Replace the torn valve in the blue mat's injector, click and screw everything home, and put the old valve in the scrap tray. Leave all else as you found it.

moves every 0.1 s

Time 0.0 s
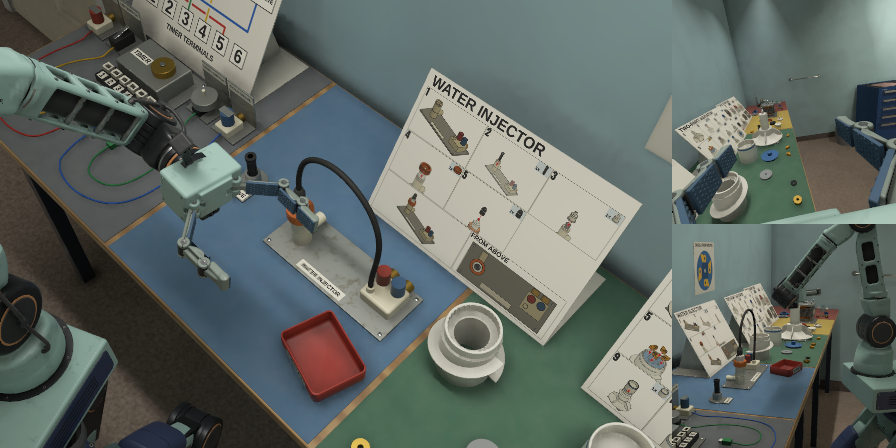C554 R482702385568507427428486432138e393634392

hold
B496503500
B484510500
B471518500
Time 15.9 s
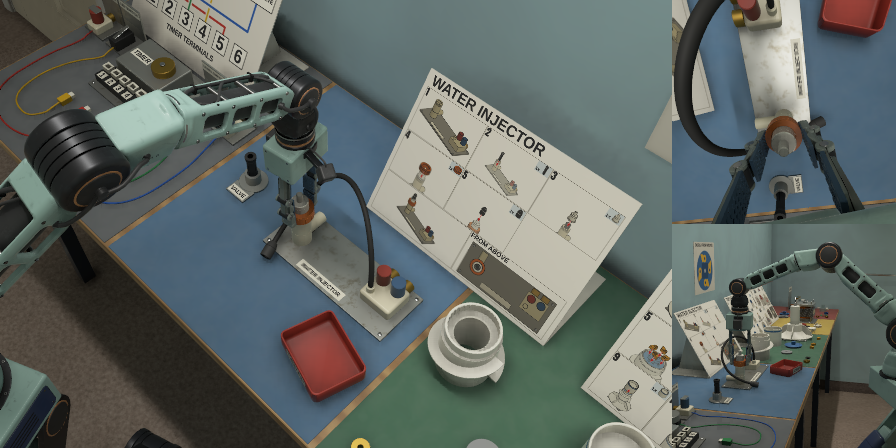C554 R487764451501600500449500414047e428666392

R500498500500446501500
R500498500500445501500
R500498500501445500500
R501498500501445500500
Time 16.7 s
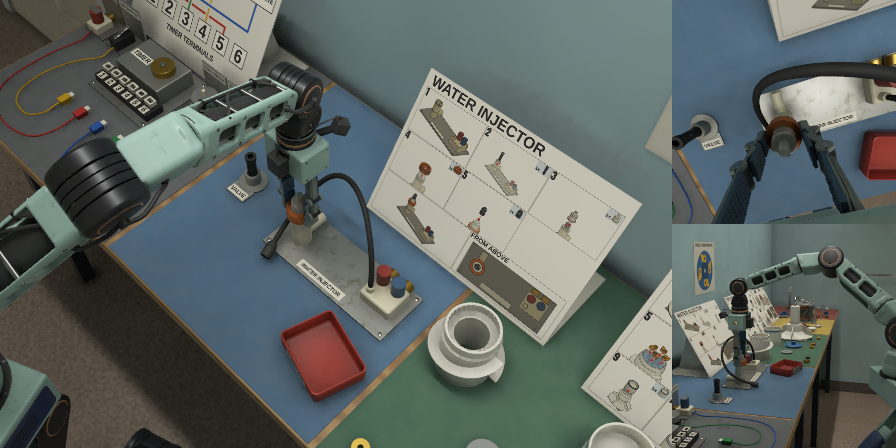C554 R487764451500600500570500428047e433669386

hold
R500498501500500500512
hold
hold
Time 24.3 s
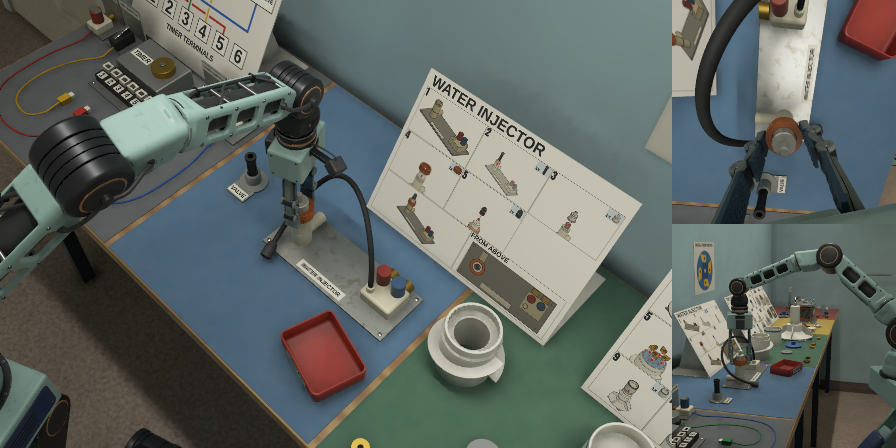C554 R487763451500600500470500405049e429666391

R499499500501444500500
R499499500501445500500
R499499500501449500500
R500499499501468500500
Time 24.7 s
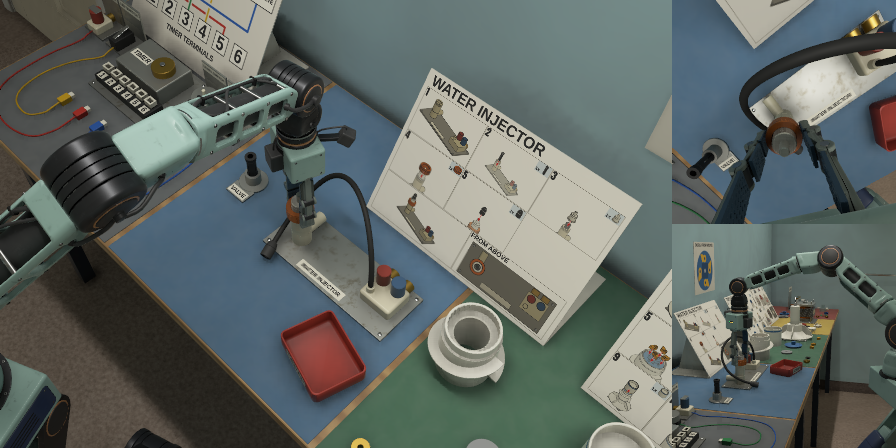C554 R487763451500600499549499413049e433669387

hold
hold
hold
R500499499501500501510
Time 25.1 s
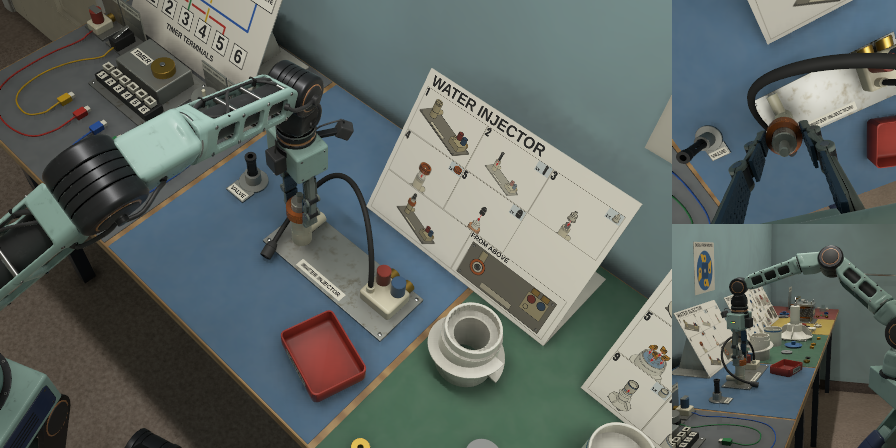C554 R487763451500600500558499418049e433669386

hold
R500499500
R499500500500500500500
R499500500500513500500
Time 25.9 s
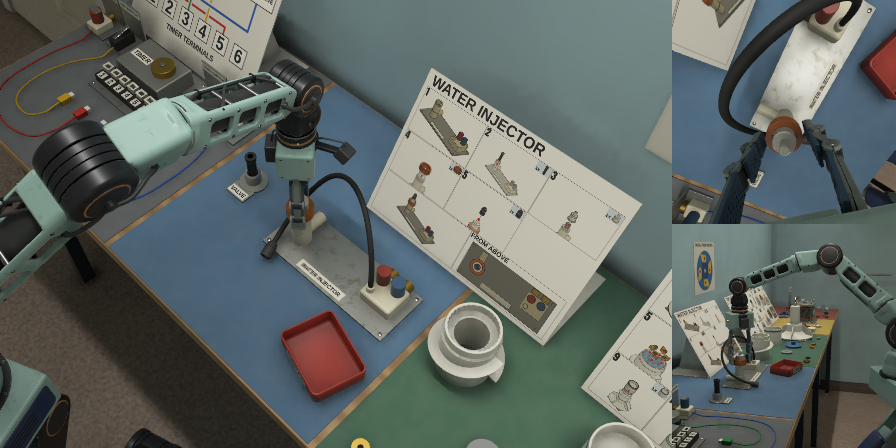C554 R487763451500600500486500401059e430667390

R500500499500556500500
R500500500499556500500
R500500501499555501500
R500500500499556501500
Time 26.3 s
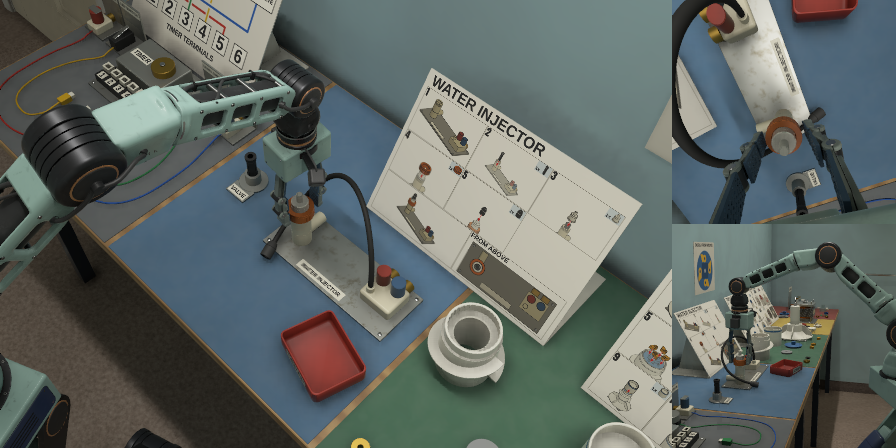C554 R487763451500600500423500437059e426665394

R500500500499554500500
R500500500499555500500
R500500500500555500500e494498507
R500500500500555500500
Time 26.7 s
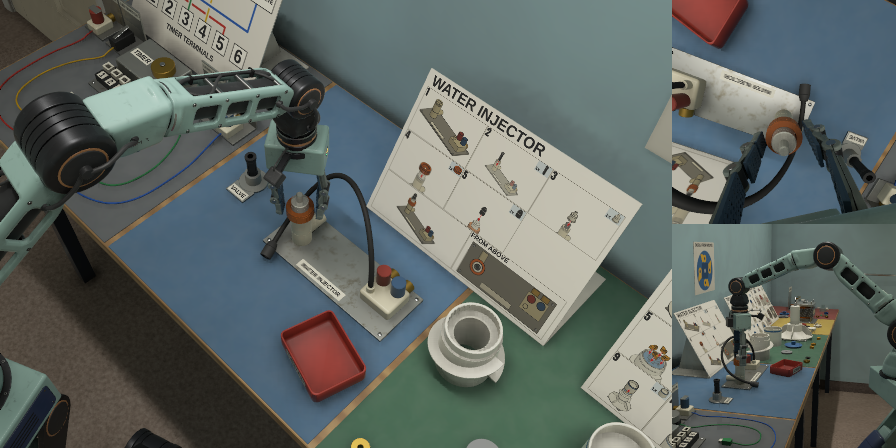C554 R487763451500600500403500525059e423664398

R500500500499555500500
R500500501499555500500
R500501500499555500500
R500500500500555500500
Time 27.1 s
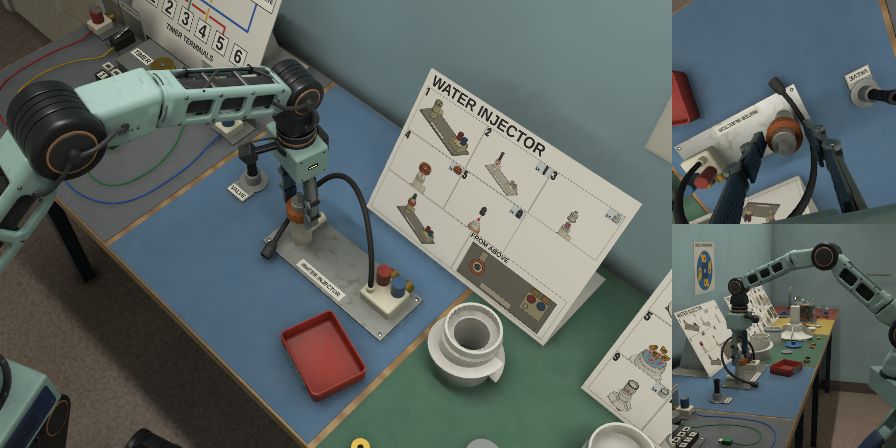C554 R487763451500600500453500588059e420664403

R499500500500554500500
R500500500499555501500
R500500500499556501500
R500501500499556500500
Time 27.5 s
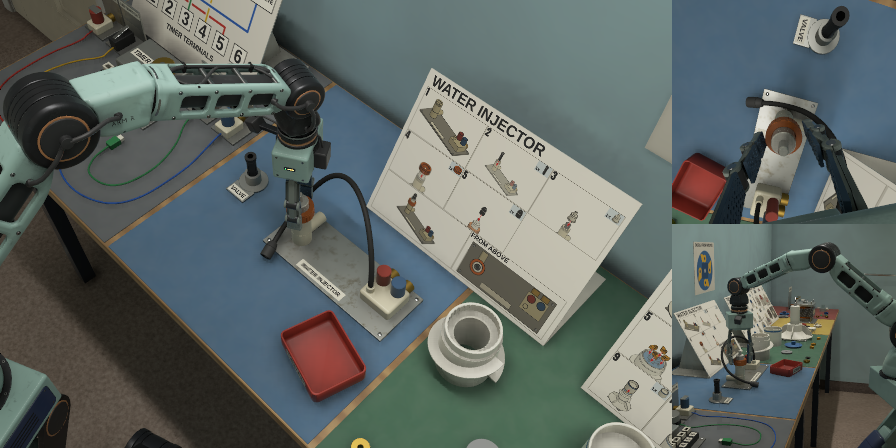C554 R487763451500600500524500597059e417665408

R499500500499555500500
R500500500500556500500
R501500500500555500500
R500500499499555500500
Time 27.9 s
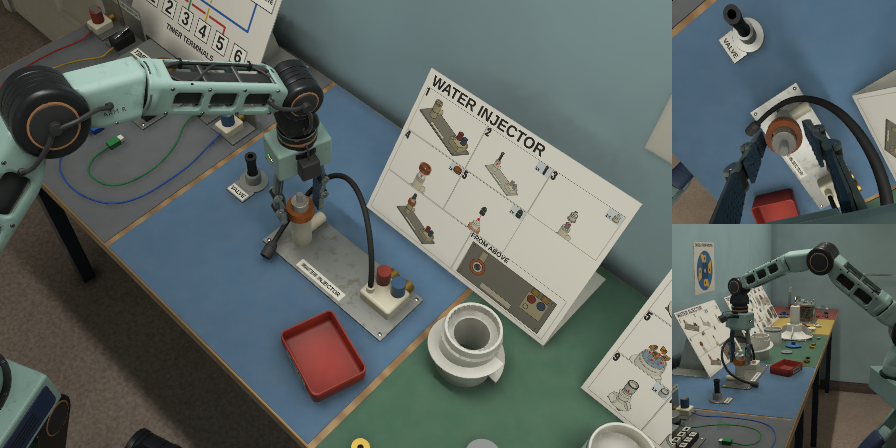C554 R487763451500600500592500538059e413665412

R500500500499555500500
R500501500499555500500
R500500500499555500500
R500500500499556500500
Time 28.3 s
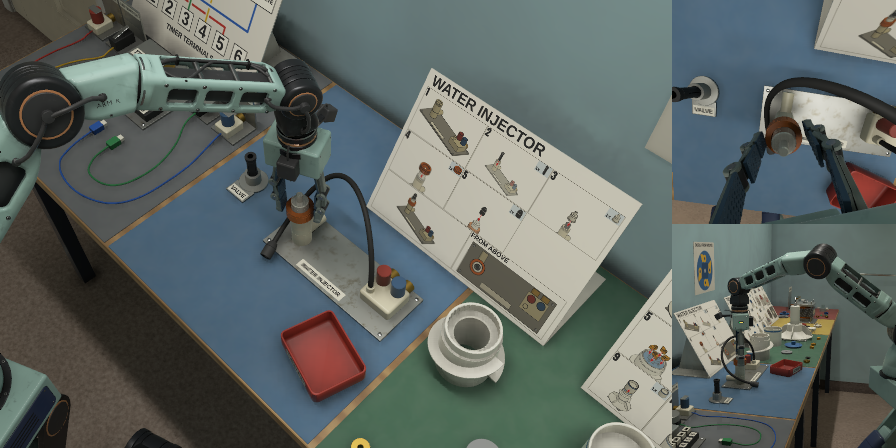C554 R487763451500600500594500466059e410667417

R500500500499554500500
R500500500500543500500
R500500501500520500500
hold
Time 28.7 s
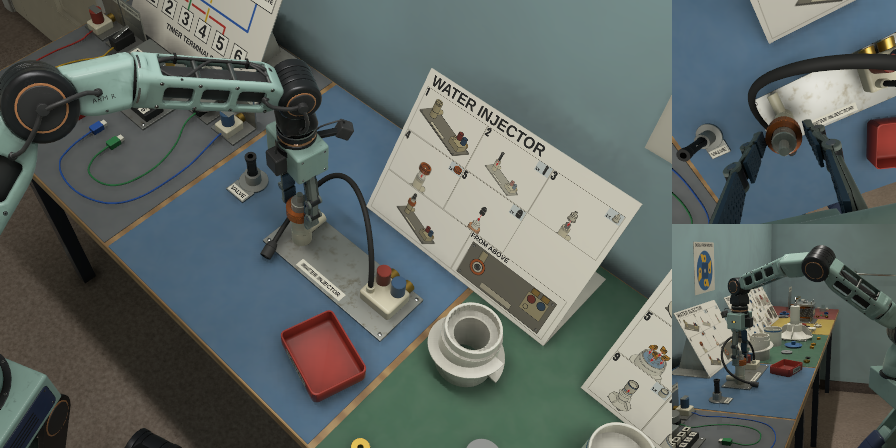C554 R487763451500600500559500419059e408669421

hold
hold
R500500499500500500460
R500500500500500500460
R500500500500500500460
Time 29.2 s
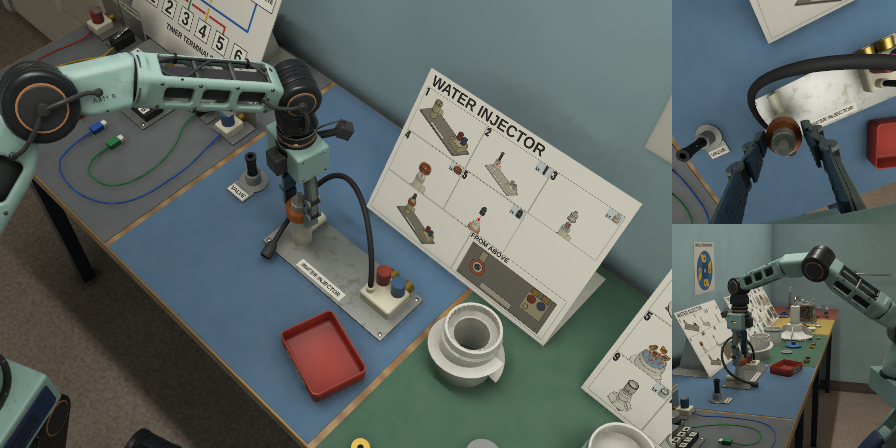C554 R487763451500600500559500419049e408669421

R500500500500500500460
R500500500500500500490
R500500500500500500490
R500500500500487500490
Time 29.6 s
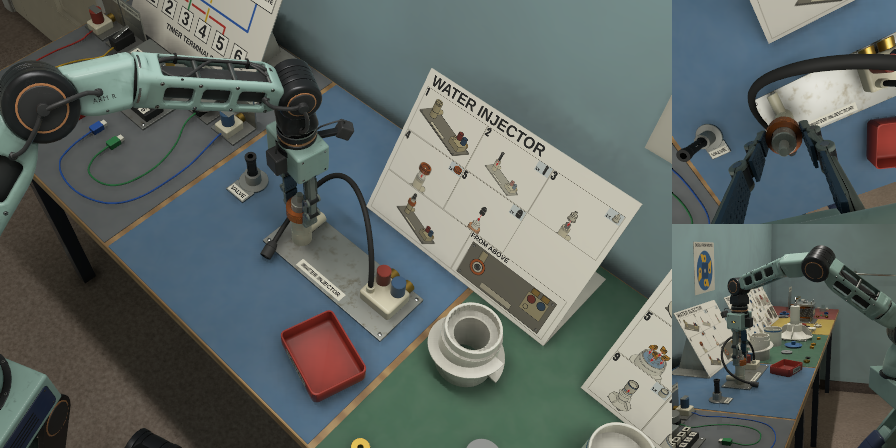C554 R487763451500600500559500419049e408669421

R500500500500465500500
R500500500501450500500
R500500500501445500500
R500500500501445500500
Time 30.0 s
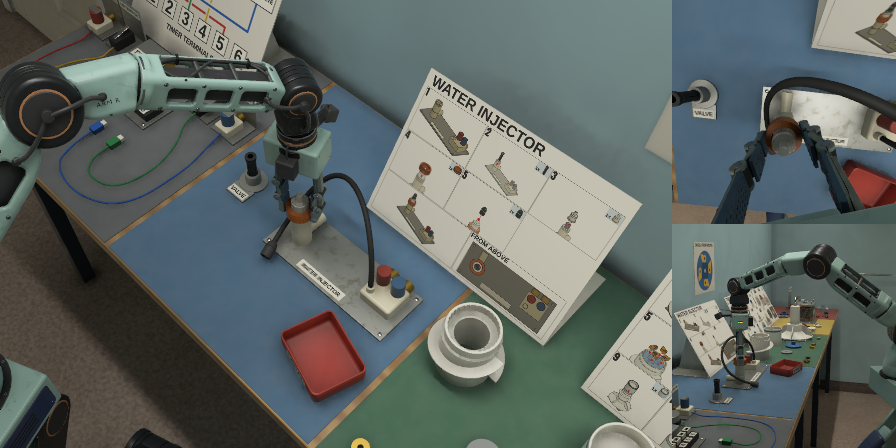C554 R487763451500600499596500472049e410667417

R500500500501445500500
R500500500501444500500
R500499500501445500500
R500499500501445500500
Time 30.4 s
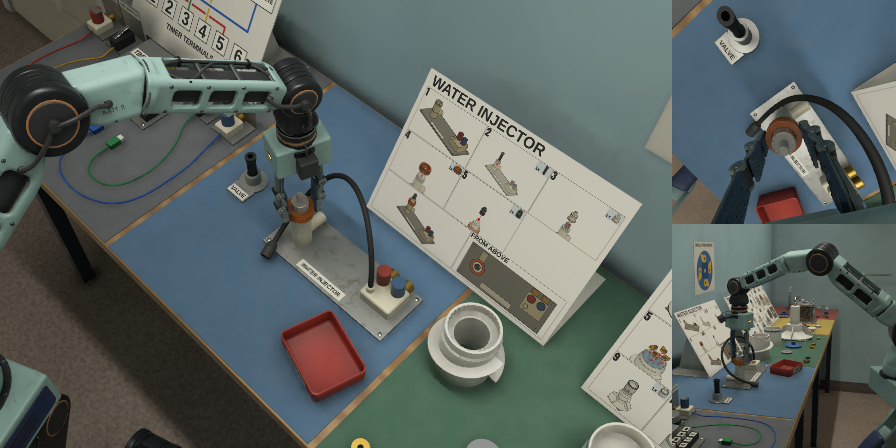C554 R487763451500600499585500552049e413666413

R500499500501445500500
R500499500501445501500
R499499500501444501500e510496484
R499499500502444500500
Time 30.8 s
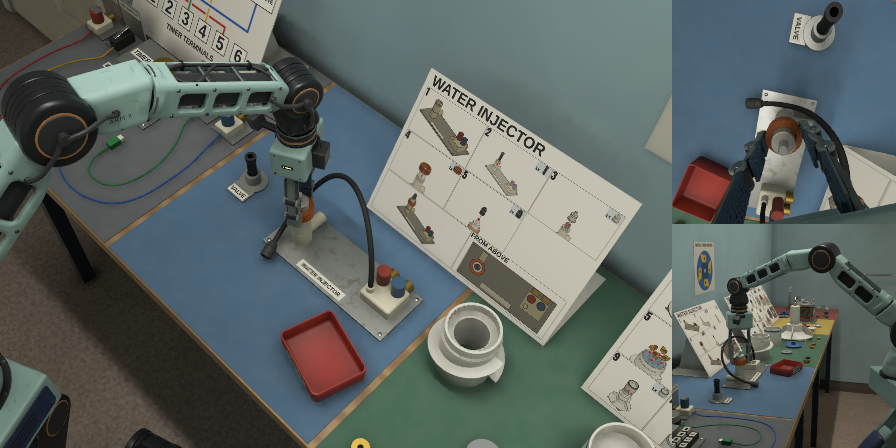C554 R487763451501600499519501598049e417664407

R499499500501444501500
R499499500501445501500
R499499500502444501500
R499499500502444501500
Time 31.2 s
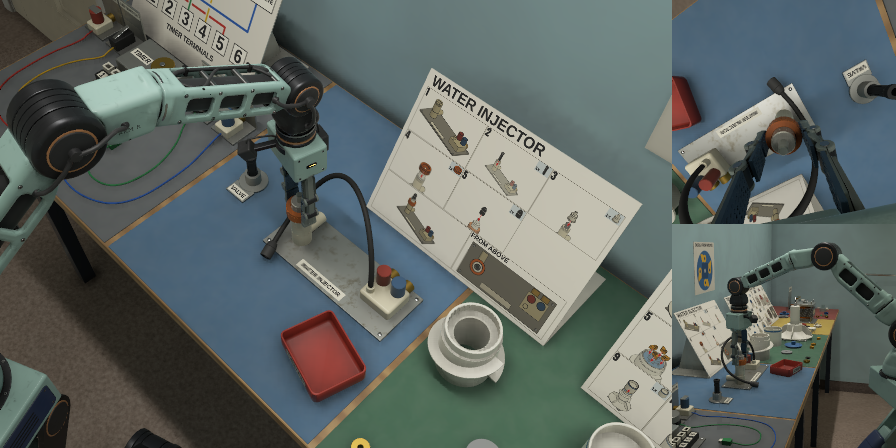C554 R487762451501600499440501580049e420664403

R499499499502445501500
R499498499501445501500
R500498500501444501500
R500498500501445501500
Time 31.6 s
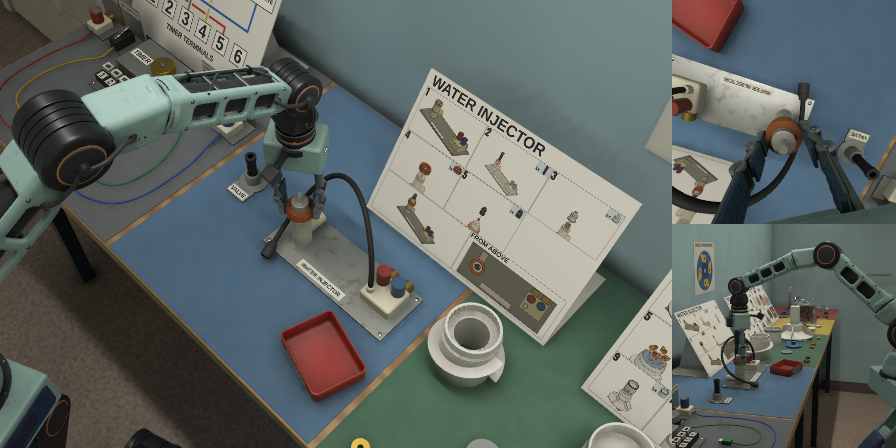C554 R487762451501600499402501519049e423664398

R500498500501445501500
R500498499501445501500
R500498499501445501500
R500498500501445501500
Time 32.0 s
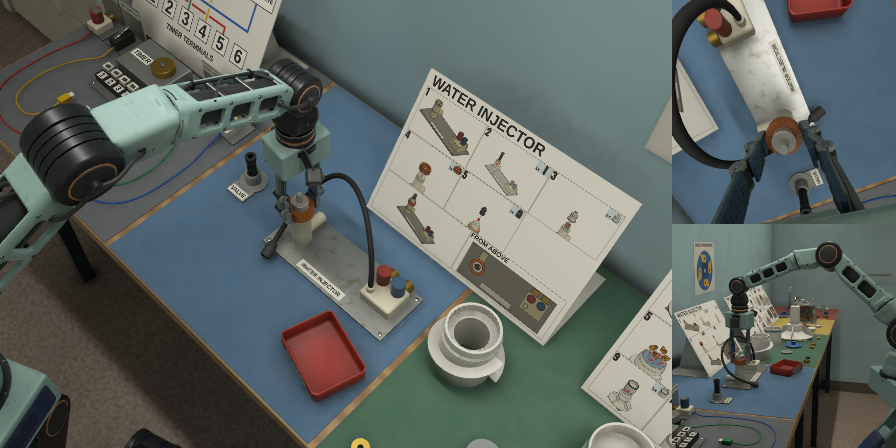C554 R487762451501600500420501440049e426665393

R500498500500445501500
R500498500500444500500
R500498500501445500500
R500497499501444500500
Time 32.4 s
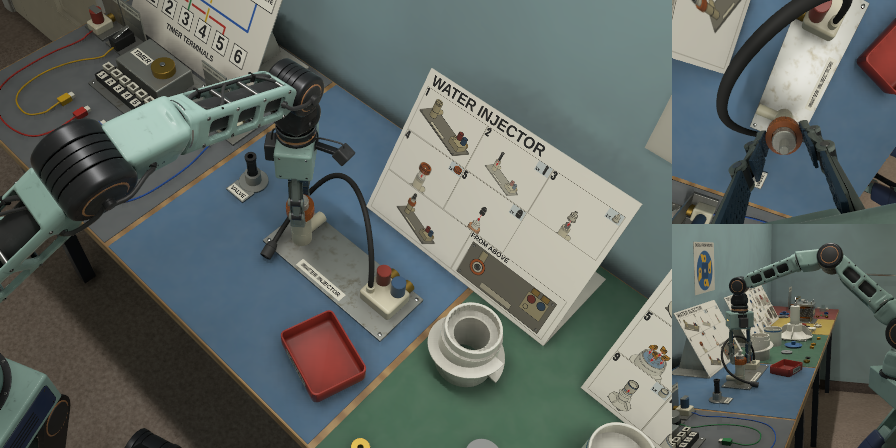C554 R487762451500600500501500400049e430667389

R500497500501445500500
R500497500501457500500
R500498500501480500500
R499501500
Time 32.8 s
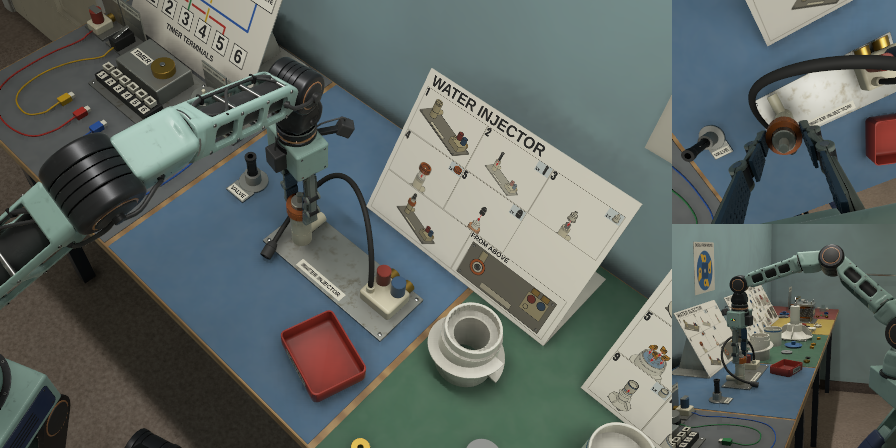C554 R487761451500600500557500418049e432668386

hold
hold
R500491499500505500500
R500480500500512500500
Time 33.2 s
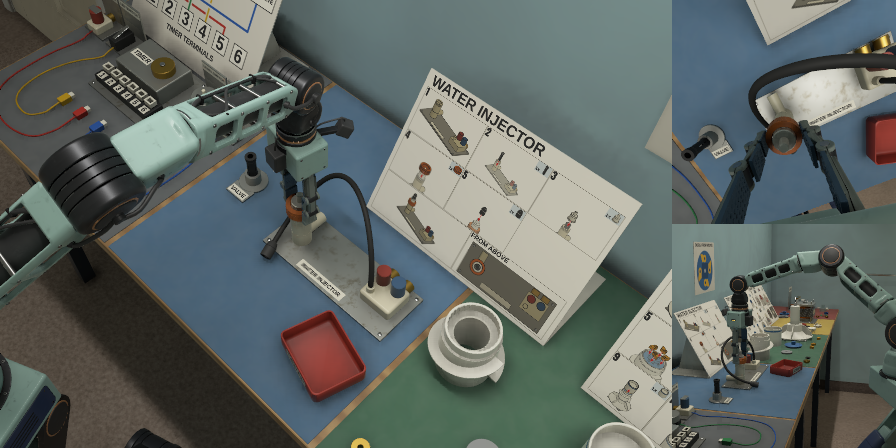C554 R487760451500600500555500417049e432667386

R500469500499524500500
R497466500499536501500
R487471500499542501500
R475481500499544500500
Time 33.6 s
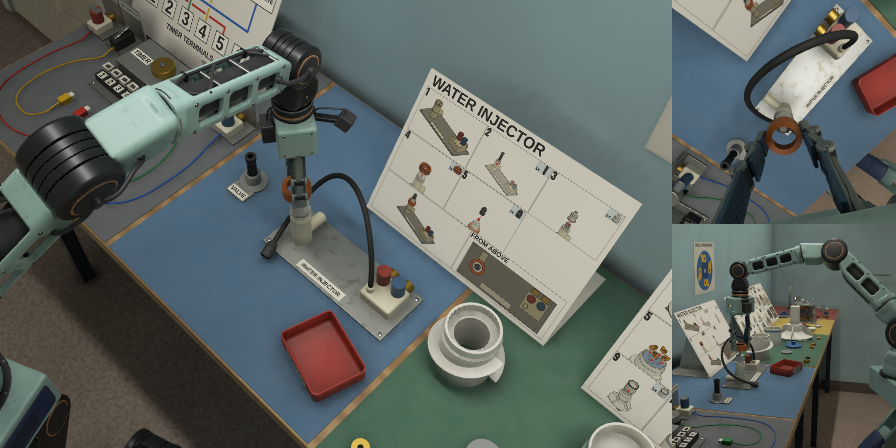C554 R485747451500600500510500400049e426661388

R462492500499545500500e472474496
R453500499499545500500e469473495
R451506499499545501500
R452510500499547501500
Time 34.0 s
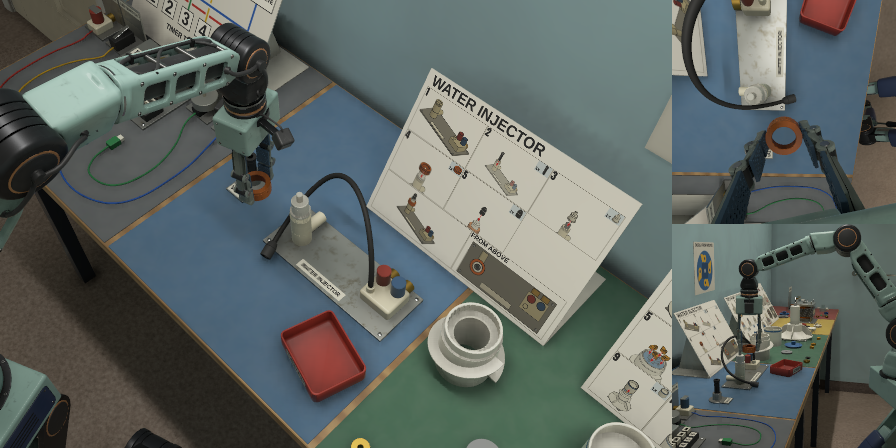C554 R469746451501600500453501412049e413650386

R459518500500549501500
R468526499500551501500
R480535499499551501500
R490541500499551500500
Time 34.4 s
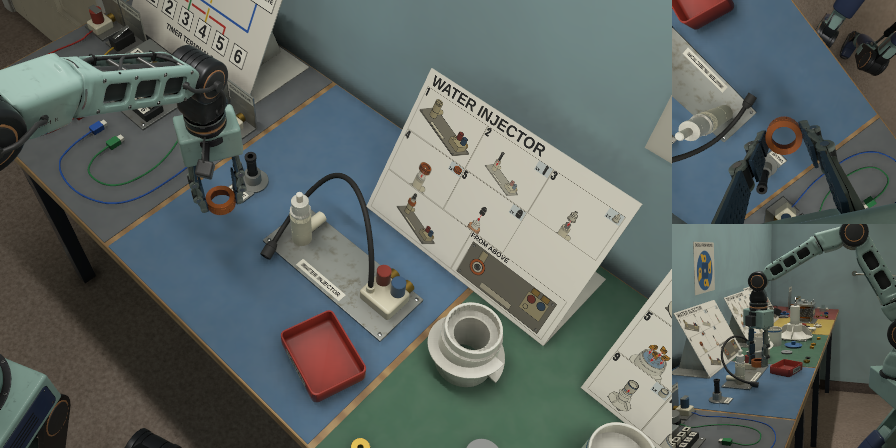C554 R453755450500600500405500468049e404646389

R496546500499551500500
R499547500500549500500
R500542500500542500500
R500533500500532500500
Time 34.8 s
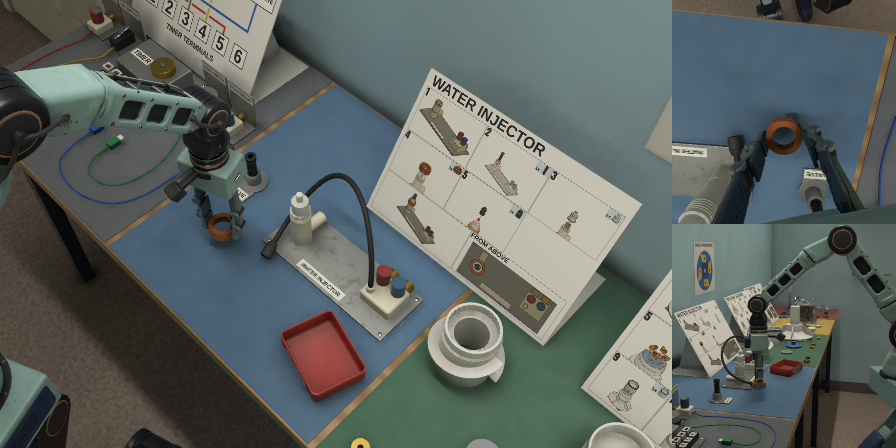C554 R451777451499600500411500546049e407652399

R500524500500518499500
R500516500
R500508500
R500502500
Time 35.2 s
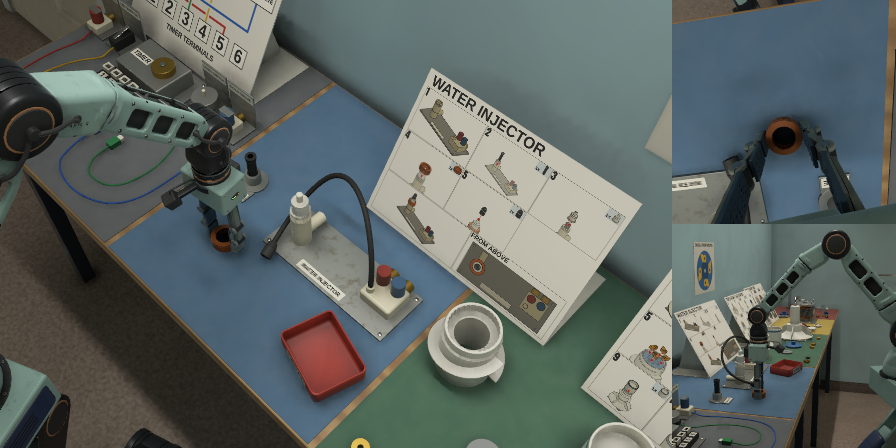C554 R451784451500600500420501560049e409655403

hold
hold
R500501500501500500513
hold
hold
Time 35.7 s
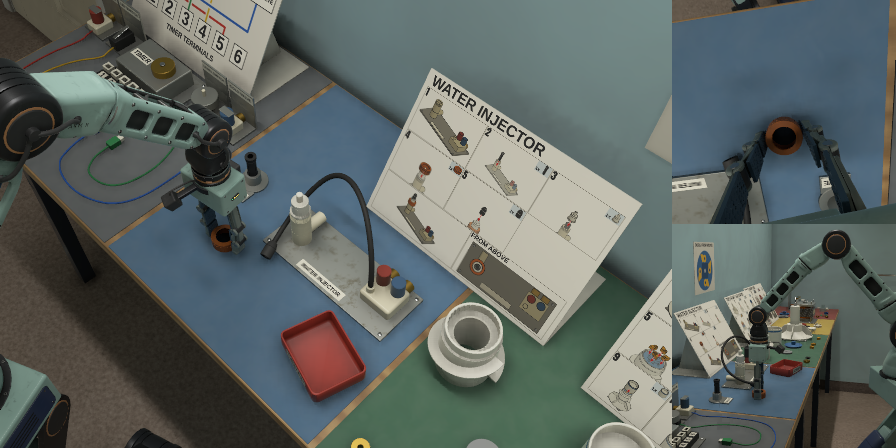C554 R451785451500600500420500560054e409655402

hold
R500493500
R500481500
R502472499502503498500
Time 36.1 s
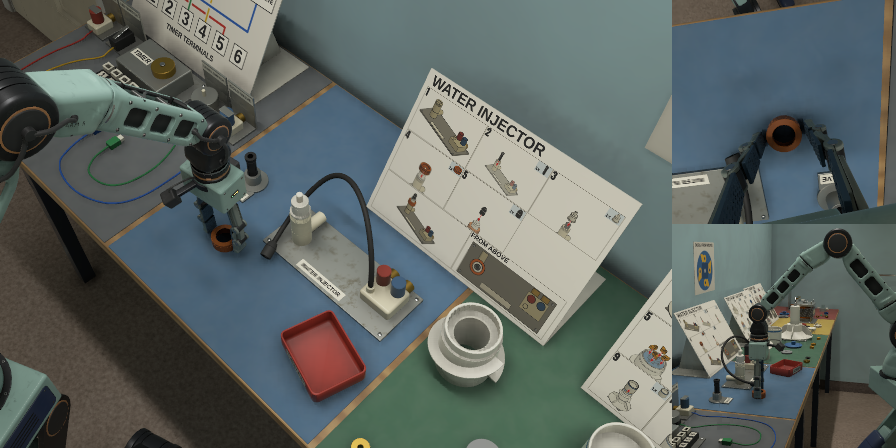C554 R451781451500600500420500560062e407653401

R505470497505507494500
R507470496508510491495
R507470496509511491500
R509471495509512491493
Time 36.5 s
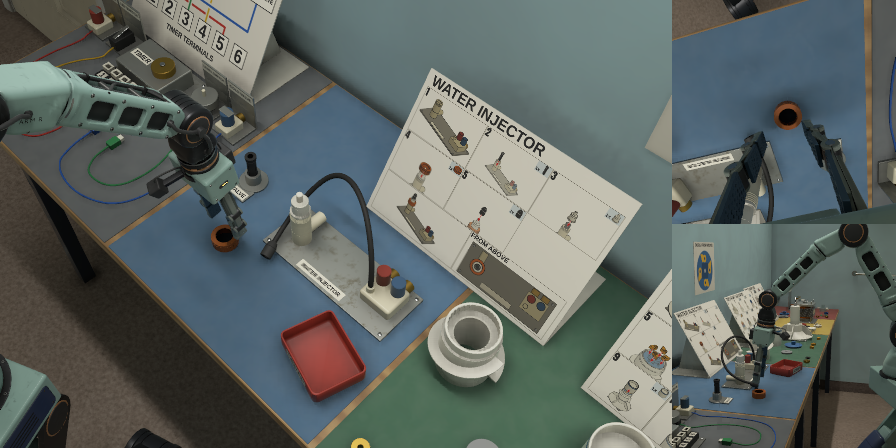C554 R454768449512599510428501570057e398644393

R511473495509512491500
R516476495509510490500
R524481494509507489500
R535488492510505488497
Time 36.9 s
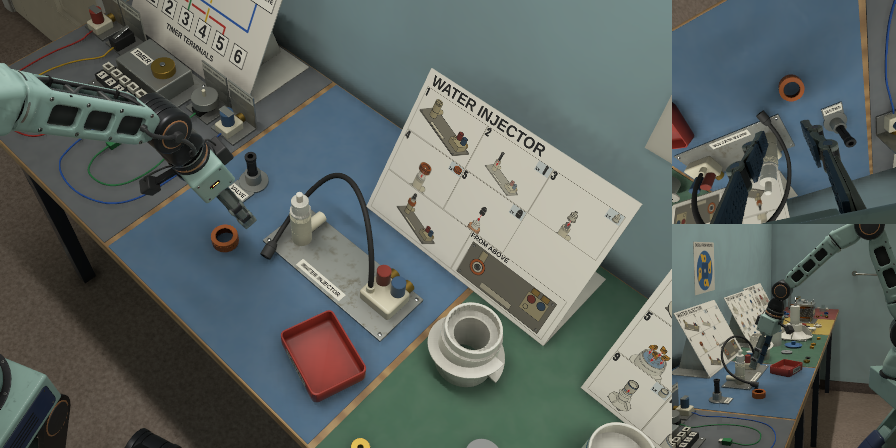C554 R461757447529593521440500580054e389638385

R543496492509502488500
R543502497507501490500
R537505505504500494500
R529506511502500497500
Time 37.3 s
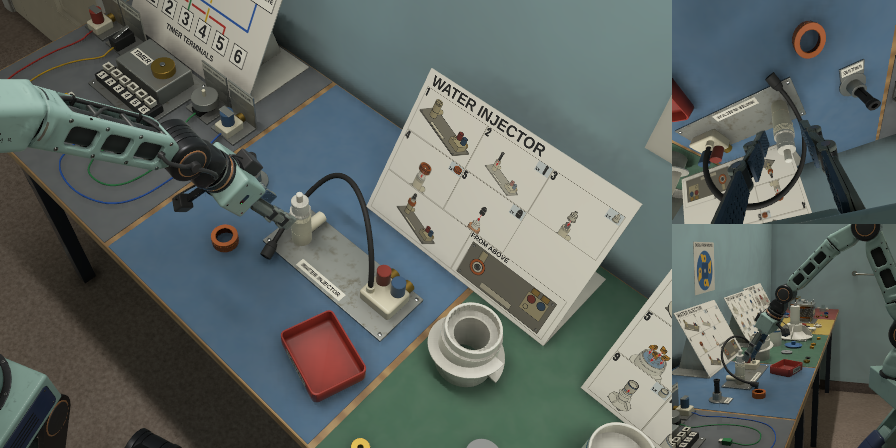C554 R478757446541586530441500581051e395640385

R524507514
R516506511
R507503505
R501500501
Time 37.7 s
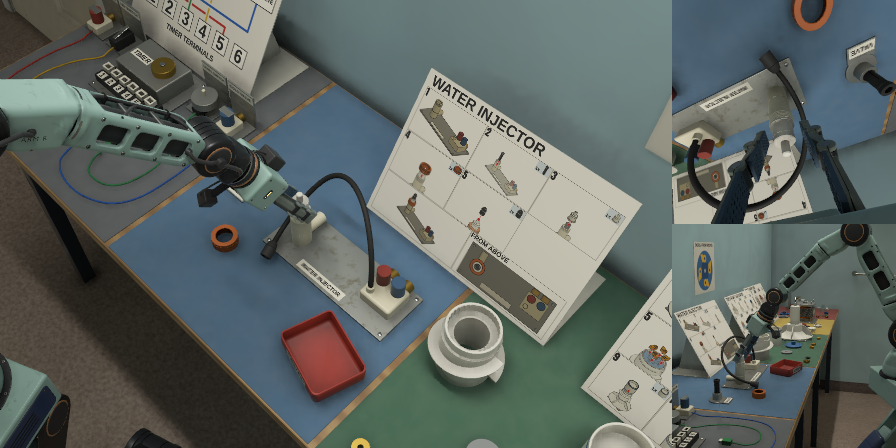C554 R486759450542585530441500581051e401644389

hold
R500500500500500500460
R500500500500500500460
R500500500500500500460
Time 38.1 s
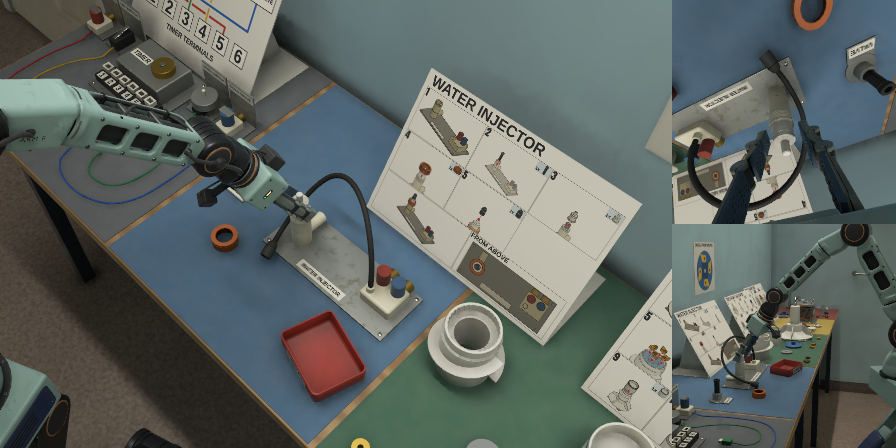C554 R486759450542585531441500581047e401644389

R500500500500500500460
R500500500500500500470
hold
hold
hold
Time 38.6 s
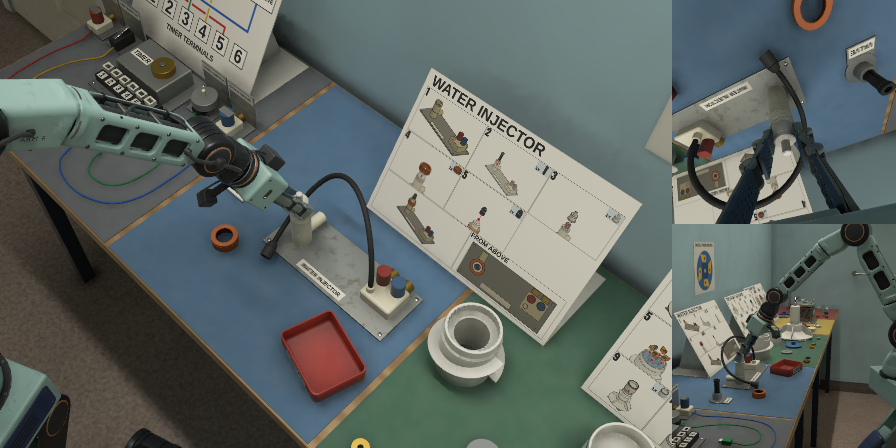C554 R486759450542585531441500581030e401644389

R500488500
R500477498
R497476489500501500500
R494482478500503500500
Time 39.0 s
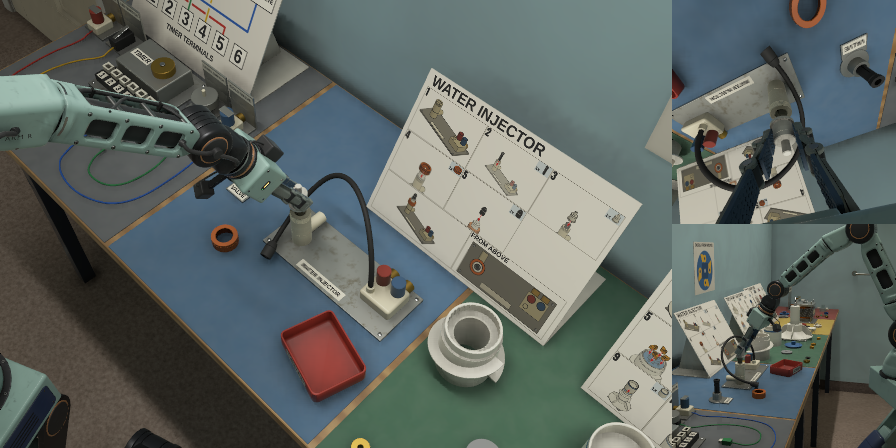C554 R485753450543585531442500581030e397641385

R490494464500505500500
R488505454500507500500
R488517452500508500500
R489527457499507501500
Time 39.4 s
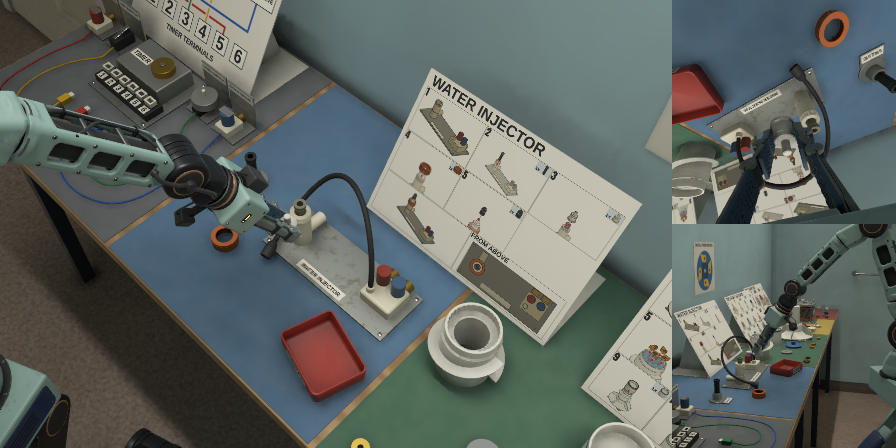C554 R480753430546585527450500587030e391637378

R493539471499505501500
R496547485
R498548494
R499543498
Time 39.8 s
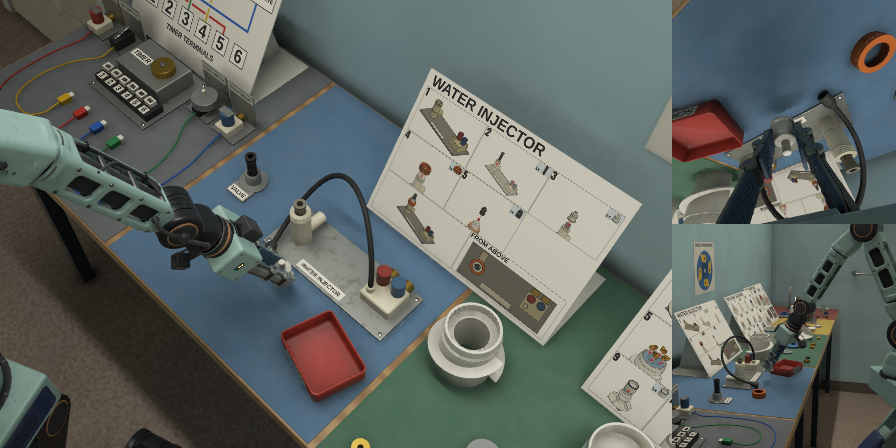C554 R478772422546585524454500589030e400641381

R500531500
R500520500
R500509500
hold
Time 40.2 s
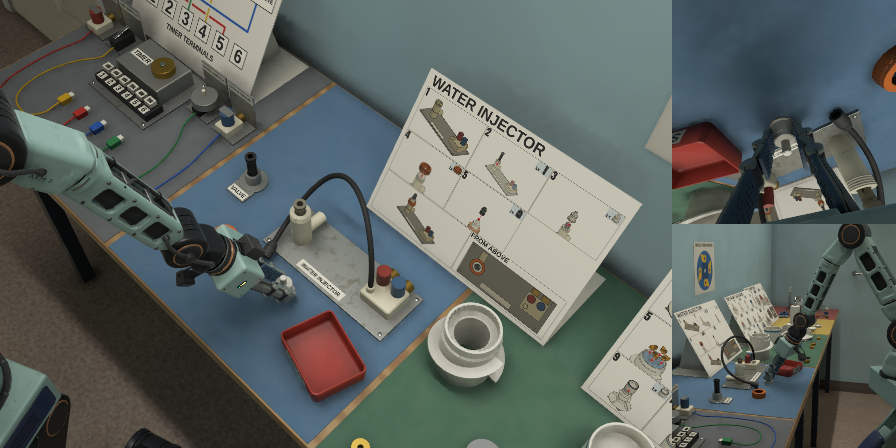C554 R478782422546585524454500589030e407646385

hold
R500501500500500500518
hold
hold
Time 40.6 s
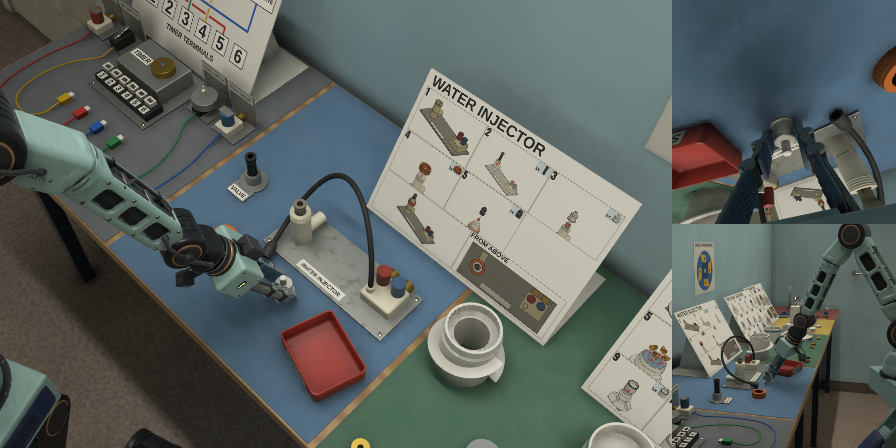C554 R478782422546585524454500589037e407646385

hold
hold
hold
R500498500
R500488500
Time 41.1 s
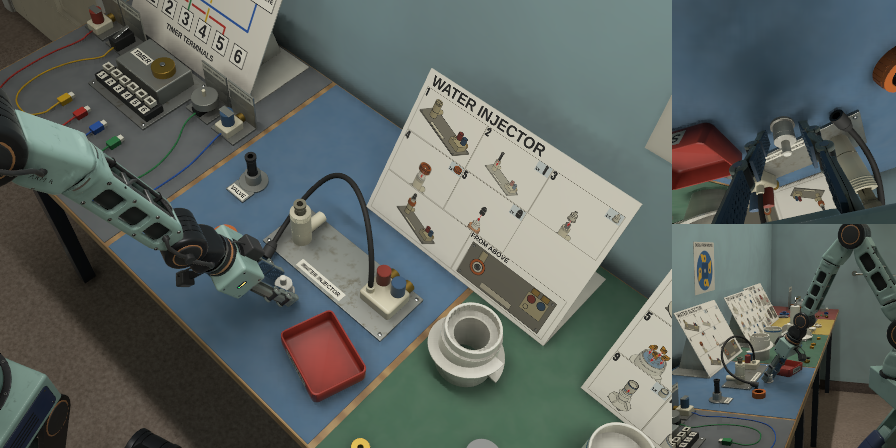C554 R478782422546585524454500589048e407646385

R500476501
R500464503
R500459508500499500497
R500463520501496498500
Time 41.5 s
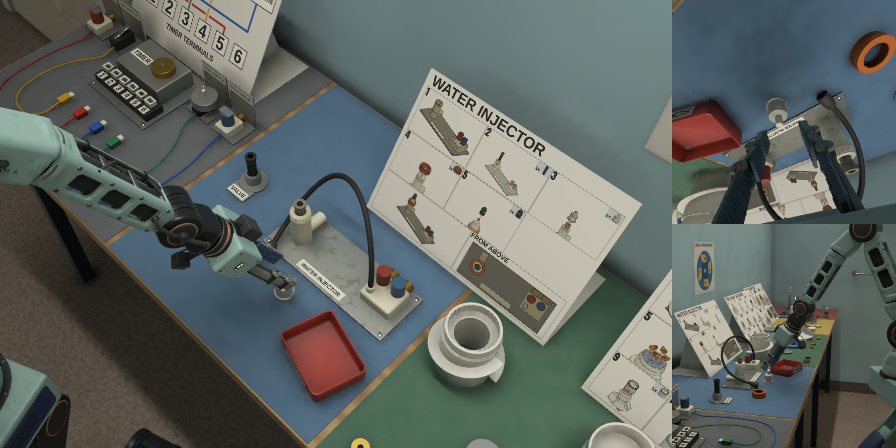C554 R478768424546585525453500588048e397640380

R499473533503493496495
R500481541503492495500
R502487543503492495500
R507495537502494496500
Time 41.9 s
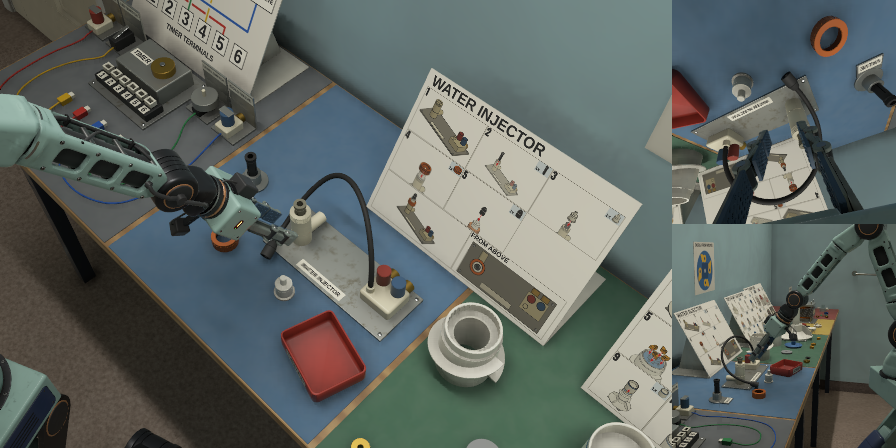C554 R478759437548582532445500583043e393639382

R513502528502497498500
R516506521
R517507514
R510505508
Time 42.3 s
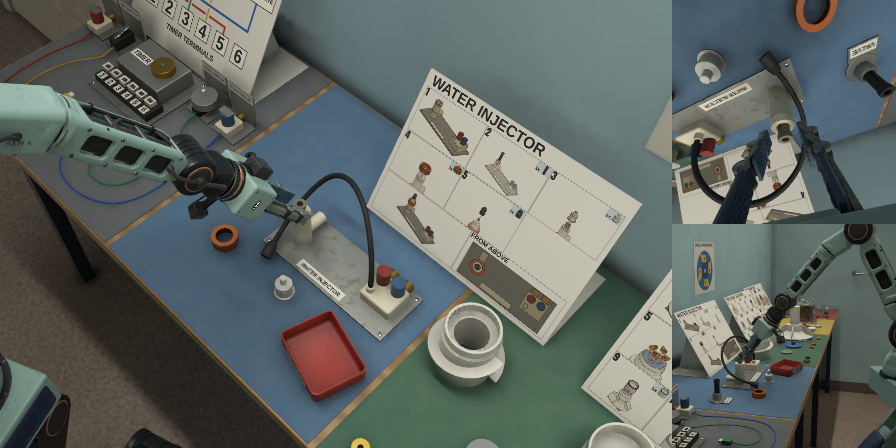C554 R484760449549580535442500581043e399643388

hold
R500499500
R500500499500499499460
R500500500500499499460
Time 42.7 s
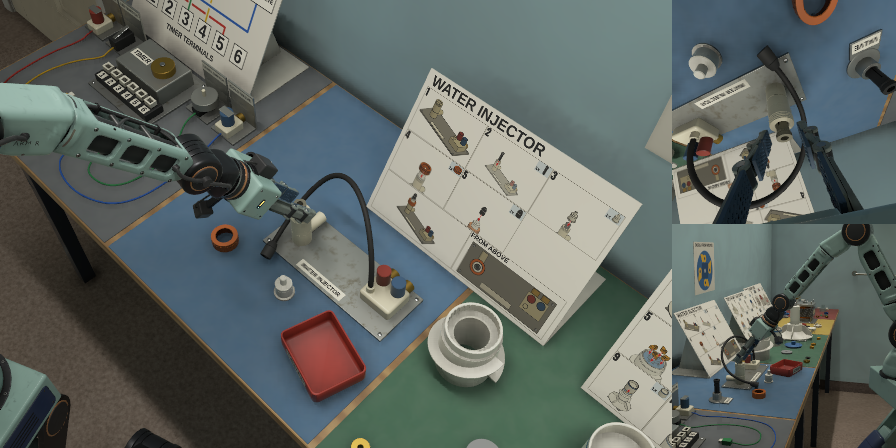C554 R485761450549579536441500581042e400644388

R500500500500500500460
R500500501500500500467
R500500500
hold
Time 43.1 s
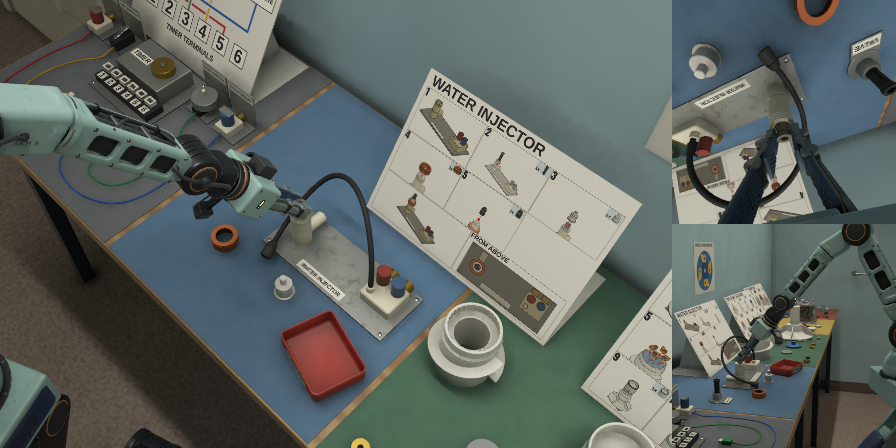C554 R485761450549579536441500581021e400643388

hold
hold
R500488500
R500476500
R500468499
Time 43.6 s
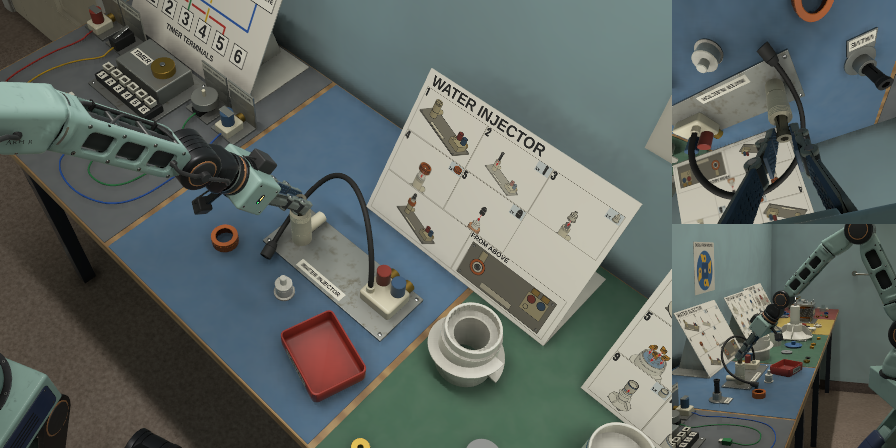C554 R485755450550579536441500581021e397642386

R500470498
R499474490497496499500
R498480479493491498500
R498491464489485497500
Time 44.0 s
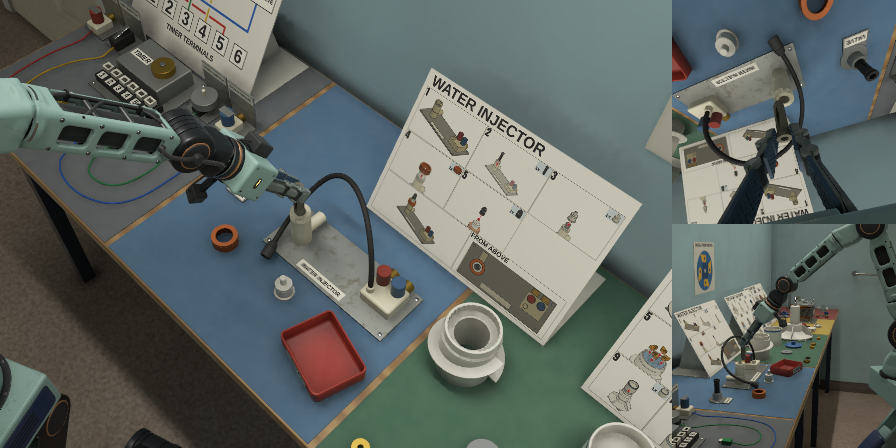C554 R485745447549580535438504578021e392638379

R498500454486480495500
R499506450484477494500
R501509453482476494500
R503513456480473494500
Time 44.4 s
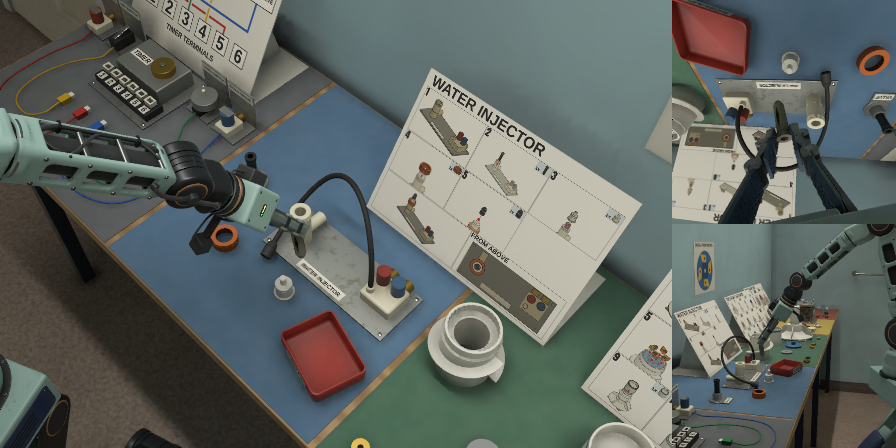C554 R484745428546583532419524553021e391636369

R504515460479471493500
R506517462478470492500
R507519464478471492500
R508521463478471492500
